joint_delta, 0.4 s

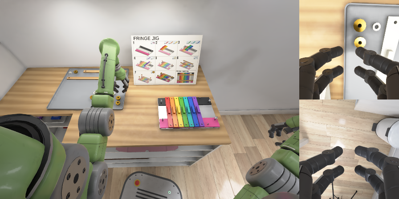R joints 40 -5 89 33 110 160 45, 423 -485 94, 0 0 -100, 91 42 0, 18, tips 18 -17 147, 18 17 146, -18 17 146, -18 -17 146. L joints 12 2 84 28 64 -152 -25, 539 296 87, -1 -1 -100, -24 97 -1, 19, tips 18 17 146, 18 -17 147, -18 -17 146, -18 17 146. Torso joints 604. Base. Camera 105 17 642, 58 14 -81, 24 -97 0

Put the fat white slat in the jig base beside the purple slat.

R500499496504501498502501i500500500m500500500r500500500 L601570405498434573332499t500500500i500500500m500500500r500499500 T502 B500500500
